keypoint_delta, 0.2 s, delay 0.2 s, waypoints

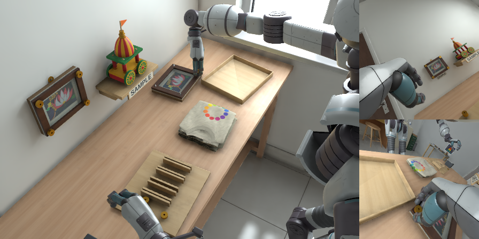R 80 1059 1421, 1 100 0, -6 0 -100, 24, tips 21 36 154, 34 81 155, 9 80 155. L -171 865 517, -56 64 53, 46 77 -44, 24, tips 21 -35 153, 30 -80 155, 6 -80 155. Base. Camera 1112, -1 71 71, 100 1 0

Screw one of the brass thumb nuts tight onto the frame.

R501500501500500491500500509t500505500i500494500m500494500 L500500501498496502502503498t500500500m500500500 B500500500
